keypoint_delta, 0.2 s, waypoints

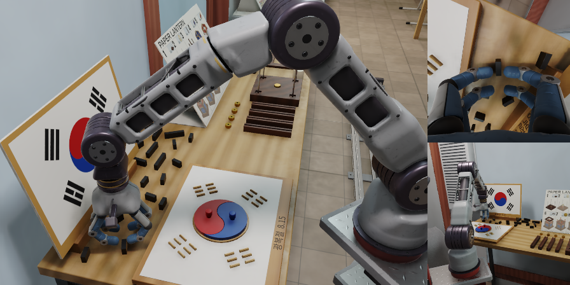R -191 644 584, 1 100 0, -99 1 -13, 16, tips 18 -16 131, 18 16 131, -18 16 131, -18 -16 131. Base. Camera 666, 0 57 82, 100 0 0

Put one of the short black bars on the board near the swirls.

R500507501493500499507500501t500505500i500495500m500495500r500505500 B500500500
